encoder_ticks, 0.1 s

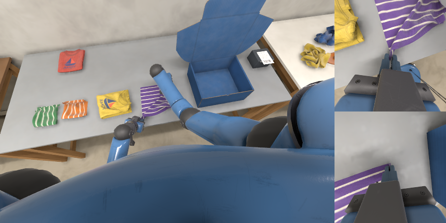R joints -18 27 66 -23 -86 24, 618 -130 820, 22 -34 -92, -13 -94 32, 2. L joints -19 -24 121 5 -64 -10, 387 88 828, 49 -26 -83, -47 -88 0, 10. Torso joints 692. Base. Camera 88 -12 1594, 39 -8 -92, -20 -98 0
1841,2353,2794,1788,1066,2317,2,1828,1780,3424,2109,1322,1938,10,692,0,0,2048

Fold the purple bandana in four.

1841,2353,2793,1788,1066,2317,4,1828,1780,3425,2109,1322,1937,38,692,0,0,2048
